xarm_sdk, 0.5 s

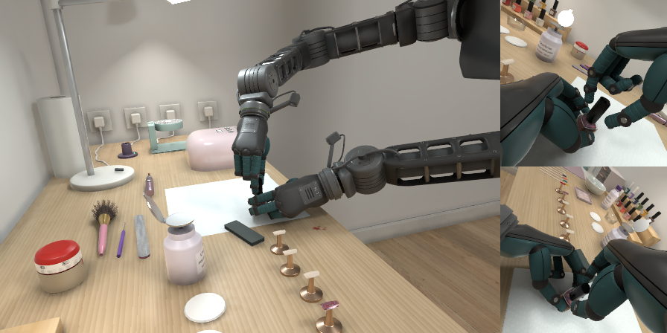R 620 -288 804, 0 0 -100, 79 61 -1, 15, tips 15 25 124, 15 68 126, 6 43 74, -10 40 66. L 618 -283 763, 18 -87 -45, -98 -20 0, 21, tips 14 -30 124, 24 -66 125, 6 -66 125, -10 -43 55. Base. Camera 1034 249 1067, -56 -76 -31, -79 61 -5
right.set_servo_cartesian([620.1, -288.0, 803.7, -179.6, 0.1, 127.8])
right.set_gripper_position(136)
right.move_thumb(15.4, 25.4, 124.2)
right.move_index(15.1, 68.3, 125.6)
right.move_middle(5.8, 43.3, 73.9)
right.move_ring(-10.1, 40.2, 65.7)
left.set_servo_cartesian([617.6, -283.2, 763.2, 179.7, -63.0, -78.3])
left.set_gripper_position(189)
left.move_thumb(14.4, -29.9, 123.6)
left.move_index(24.2, -66.0, 124.8)
left.move_middle(6.5, -66.5, 125.1)
left.move_ring(-10.1, -43.3, 55.2)
base.move(0.0, 0.0, 0.0)

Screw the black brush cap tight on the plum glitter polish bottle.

right.set_servo_cartesian([619.7, -286.9, 804.3, -179.9, -0.2, 172.7])
right.set_gripper_position(134)
right.move_thumb(15.5, 25.5, 124.2)
right.move_index(15.0, 68.1, 124.8)
right.move_middle(5.7, 43.5, 74.2)
right.move_ring(-10.0, 40.2, 65.8)
left.set_servo_cartesian([617.5, -283.0, 762.3, 179.7, -63.0, -78.3])
left.set_gripper_position(60)
left.move_thumb(18.5, -63.9, 108.6)
left.move_index(20.7, -46.9, 117.8)
left.move_middle(5.5, -50.1, 118.1)
left.move_ring(-10.1, -43.3, 55.1)
base.move(0.0, 0.1, 0.0)
